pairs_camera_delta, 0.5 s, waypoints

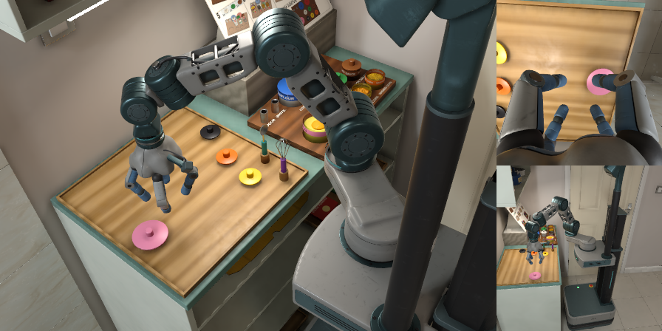R -186 59 1221, 8 70 71, -99 15 -3, 68, tips 0 -43 157, 43 0 157, 0 44 158, -44 0 158. Base. Camera 1838, -7 -69 -72

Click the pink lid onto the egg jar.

position x=-47 y=+56 z=-3 rotation rx=-0.1 ry=-0.3 rz=+0.2 grip=+1 thumb thumb_x=+0 thumb_y=+0 thumb_z=+0 index index_x=+0 index_y=+0 index_z=+0 middle middle_x=+0 middle_y=+0 middle_z=-1 ring ring_x=+0 ring_y=+0 ring_z=+0 | base forward=+0 left=+0 turn_left=+0.0
